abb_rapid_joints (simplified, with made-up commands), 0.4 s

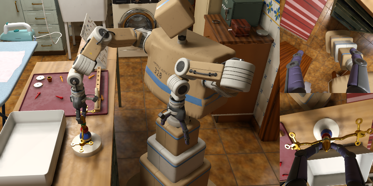R joints 112 -1 -123 55 -74 36 101, 495 -149 982, 0 0 -100, 73 69 0, 17, tips 0 -17 145, 0 17 146. L joints 139 36 -111 140 -65 31 -76, 260 229 1040, 0 0 -100, 0 -100 0, 126, tips 0 75 146, 0 -74 147. Torso joints 500. Base. Camera 924 870 1894, -49 -65 -58, -79 61 -1
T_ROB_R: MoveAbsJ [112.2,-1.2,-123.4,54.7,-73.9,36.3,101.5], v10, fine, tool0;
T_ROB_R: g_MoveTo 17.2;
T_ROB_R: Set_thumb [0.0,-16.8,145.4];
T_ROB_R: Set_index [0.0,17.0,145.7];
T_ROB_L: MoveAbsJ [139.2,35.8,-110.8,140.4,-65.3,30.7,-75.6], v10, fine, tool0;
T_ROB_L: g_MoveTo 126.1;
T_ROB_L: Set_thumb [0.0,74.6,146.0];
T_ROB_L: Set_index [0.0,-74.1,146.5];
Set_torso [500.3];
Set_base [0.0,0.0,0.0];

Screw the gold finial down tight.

T_ROB_R: MoveAbsJ [112.4,-1.4,-123.5,54.4,-74.2,36.7,101.5], v10, fine, tool0;
T_ROB_R: g_MoveTo 20.3;
T_ROB_R: Set_thumb [0.0,-20.1,145.6];
T_ROB_R: Set_index [0.0,19.2,145.9];
Set_base [0.1,-0.1,0.0];
